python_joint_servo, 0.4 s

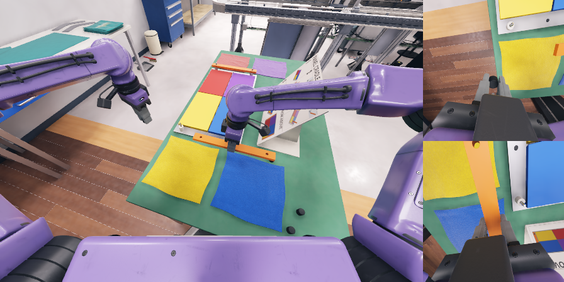R joints 131 28 56 112 -36 -81 19, 427 -79 111, -1 -1 -100, 95 -31 -1, 31. L joints 137 48 50 100 -30 -101 36, 501 250 182, 0 0 -100, -59 -81 0, 21. Torso joints 655. Base. Head 0 54. Camera 123 0 561, 58 0 -81, 0 -100 0
right.servo_j([2.278, 0.487, 0.981, 1.959, -0.633, -1.416, 0.325])
right.gripper.move(0.031)
left.servo_j([2.388, 0.832, 0.880, 1.747, -0.519, -1.766, 0.621])
left.gripper.move(0.021)
torso.move(0.655)
base.move(0.000, 0.000, 0.000)
head.move(0.002, 0.949)

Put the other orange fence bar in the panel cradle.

right.servo_j([2.152, 0.250, 1.022, 1.595, -0.559, -1.463, 0.247])
right.gripper.move(0.000)
left.servo_j([2.389, 0.832, 0.880, 1.746, -0.518, -1.767, 0.621])
left.gripper.move(0.000)
